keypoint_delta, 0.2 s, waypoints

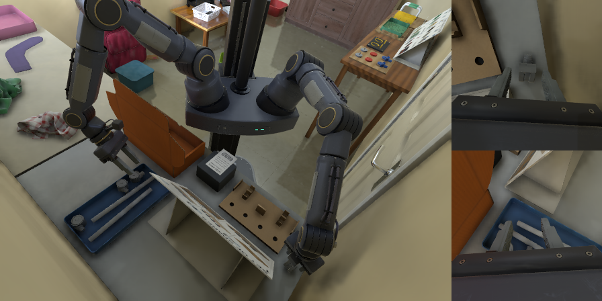R -221 712 501, 63 74 -23, -13 -20 -97, 47. L 338 803 248, 14 99 7, 54 -2 -84, 50. Base. Camera 868, 10 76 64, 99 -13 0

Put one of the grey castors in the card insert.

R458555510519481475483499482 L500500500500500500500499500 B500500500
